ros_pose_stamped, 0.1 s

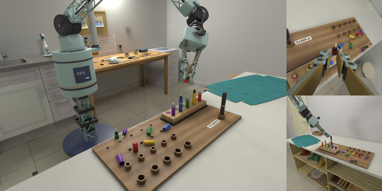R 934 197 200, 29 -60 -75, -62 -71 33, 15. Base. Camera 1399 -447 440, -72 58 -39, 64 76 -5
pose: {position: {x: 0.9337, y: 0.1972, z: 0.1997}, orientation: {x: 0.894, y: -0.275, z: 0.243, w: 0.259}}
gripper: {position: 0.0153}
base: {forward: 0.0000, left: 0.0000, turn_left: 0.000}

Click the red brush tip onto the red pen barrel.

pose: {position: {x: 0.9343, y: 0.2336, z: 0.1948}, orientation: {x: 0.861, y: -0.340, z: 0.289, w: 0.244}}
gripper: {position: 0.0000}
base: {forward: 0.0000, left: -0.0001, turn_left: 0.000}
